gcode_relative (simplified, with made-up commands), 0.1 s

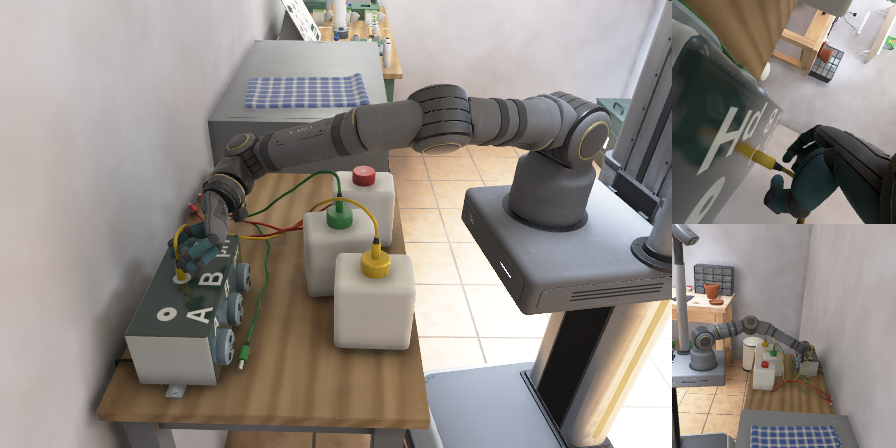R 707 121 135, 85 36 -38, -36 93 8, 11, tips 14 23 91, 15 56 92, 6 36 62. Base. Camera 564 714 591, -13 -81 -57, -99 15 1

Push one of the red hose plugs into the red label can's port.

G91 G1 X-9.6 Y-3.7 Z2.9 A0.0 B0.0 C0.0 S10.9
